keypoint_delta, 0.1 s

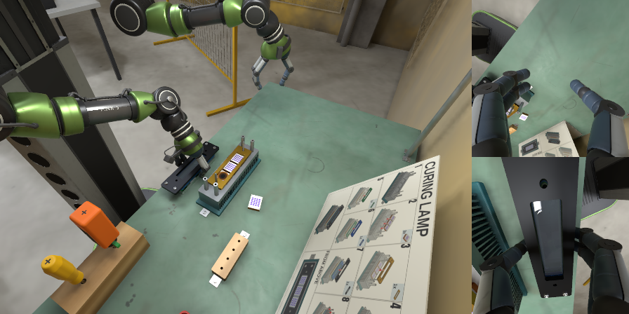R -133 602 490, -2 100 1, -84 -2 53, 50, tips 0 -34 145, 12 33 147, -12 33 147. L 118 431 725, -2 100 0, 98 2 18, 63, tips 0 40 145, 12 -39 146, -12 -39 146. Base. Camera 622, 0 74 67, 100 -1 0

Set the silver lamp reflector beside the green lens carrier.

R500502500488501508513501492t500524493i500480496m500480496 L500500500505500500496500499t500500500i500500500m500500500 B500500500
